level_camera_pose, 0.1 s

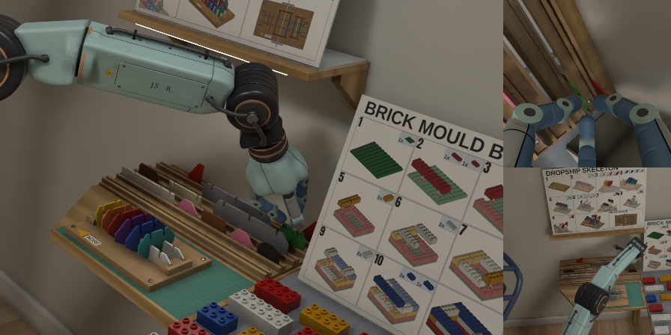R 114 491 986, 34 87 35, 93 -26 -24, 15, tips 0 -16 147, 14 8 147, -14 8 147. Base. Camera 1322, 4 39 92, 99 -10 0
R528623496534587535593474476015t500500500i500500500m500500500 B500500500

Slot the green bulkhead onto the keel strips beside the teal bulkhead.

R529623497534587535592475471015i500501499m500500499
